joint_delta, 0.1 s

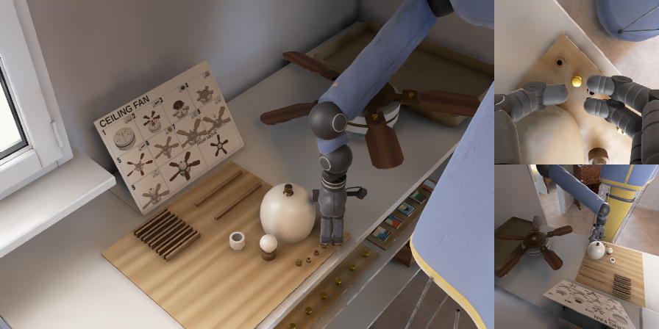R joints 77 14 -118 110 -64 -23 39, 507 35 839, 0 0 -100, -82 57 1, 20, tips 0 -22 159, 15 21 160, -15 20 160. Torso joints 916. Base. Camera -250 747 1996, 64 -39 -66, -55 -84 -3

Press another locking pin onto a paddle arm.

R491499496491508487491500t500500500i500500500m500499500 B500500500
